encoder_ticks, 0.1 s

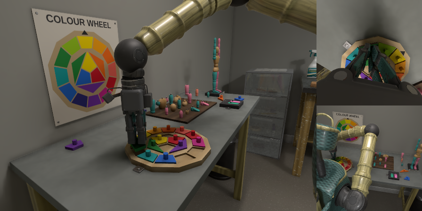R joints 121 -12 67 96 -59 -61 42, 517 348 61, 0 0 -100, 78 -63 0, 8. Torso joints 512. Base. Camera 62 570 297, 80 -53 -27, -56 -83 -4
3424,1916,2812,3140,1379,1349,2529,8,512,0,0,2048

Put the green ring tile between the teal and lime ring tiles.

3420,1915,2810,3141,1374,1351,2531,0,511,0,0,2048
